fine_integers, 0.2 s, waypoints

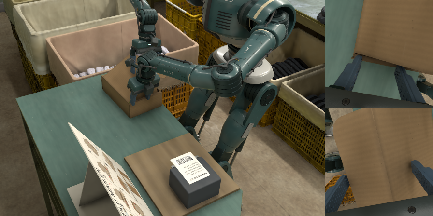R 363 -107 125, 16 17 -97, 98 7 17, 105. L 450 16 82, 2 -28 -96, -100 -7 0, 56. Base. Camera 972 1055 966, -40 -67 -62, -87 50 2
36318,-10708,12533,-21147,-22923,-3755,10549,44990,1639,8183,21501,-19952,3098,5636,0,0,0

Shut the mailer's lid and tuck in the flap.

38563,-10736,12220,-21395,-23091,-4407,10200,44869,1696,6897,21557,-20027,2871,5637,-9,11,3
